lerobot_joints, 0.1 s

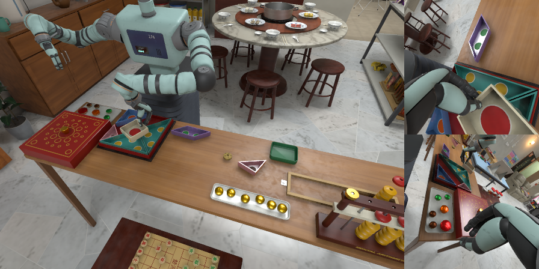R joints -13 62 52 127 -113 115 113, 298 -404 221, -1 0 -100, 63 77 -1, 12, tips 13 27 104, 18 52 105, 3 52 105. L joints 82 46 -69 105 135 -123 -88, 449 114 108, 34 -16 -93, 83 -41 38, 0, tips 12 -33 104, 17 -46 105, 4 -46 105. Torso joints 198. Base. Camera 1032 580 727, -68 -23 -70, -31 95 -1
{"right_j1.pos": -13.3, "right_j2.pos": 62.1, "right_j3.pos": 52.1, "right_j4.pos": 127.5, "right_j5.pos": -112.8, "right_j6.pos": 115.2, "right_j7.pos": 112.9, "right_grip.pos": 15, "right_thumb_x.pos": 12.6, "right_thumb_y.pos": 27.1, "right_thumb_z.pos": 104.2, "right_index_x.pos": 17.7, "right_index_y.pos": 51.6, "right_index_z.pos": 105.4, "right_middle_x.pos": 3.1, "right_middle_y.pos": 51.5, "right_middle_z.pos": 105.2, "left_j1.pos": 81.5, "left_j2.pos": 46.2, "left_j3.pos": -68.7, "left_j4.pos": 104.9, "left_j5.pos": 135.0, "left_j6.pos": -122.6, "left_j7.pos": -88.0, "left_grip.pos": 1, "left_thumb_x.pos": 12.3, "left_thumb_y.pos": -32.8, "left_thumb_z.pos": 104.4, "left_index_x.pos": 17.2, "left_index_y.pos": -45.5, "left_index_z.pos": 105.4, "left_middle_x.pos": 3.8, "left_middle_y.pos": -46.2, "left_middle_z.pos": 105.1, "t1.pos": 198.0, "forward.pos": 0.0, "left.pos": 0.0, "turn_left.pos": 0.0}

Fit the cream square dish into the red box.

{"right_j1.pos": -13.3, "right_j2.pos": 62.1, "right_j3.pos": 52.1, "right_j4.pos": 127.5, "right_j5.pos": -112.8, "right_j6.pos": 115.2, "right_j7.pos": 112.9, "right_grip.pos": 15, "right_thumb_x.pos": 12.6, "right_thumb_y.pos": 27.4, "right_thumb_z.pos": 104.3, "right_index_x.pos": 17.7, "right_index_y.pos": 51.4, "right_index_z.pos": 105.4, "right_middle_x.pos": 3.1, "right_middle_y.pos": 50.9, "right_middle_z.pos": 105.1, "left_j1.pos": 83.4, "left_j2.pos": 40.7, "left_j3.pos": -70.4, "left_j4.pos": 108.2, "left_j5.pos": 134.3, "left_j6.pos": -122.8, "left_j7.pos": -87.3, "left_grip.pos": 0, "left_thumb_x.pos": 13.3, "left_thumb_y.pos": -40.9, "left_thumb_z.pos": 101.6, "left_index_x.pos": 16.9, "left_index_y.pos": -39.8, "left_index_z.pos": 103.4, "left_middle_x.pos": 3.9, "left_middle_y.pos": -43.5, "left_middle_z.pos": 103.9, "t1.pos": 198.1, "forward.pos": 0.1, "left.pos": -0.1, "turn_left.pos": 0.0}
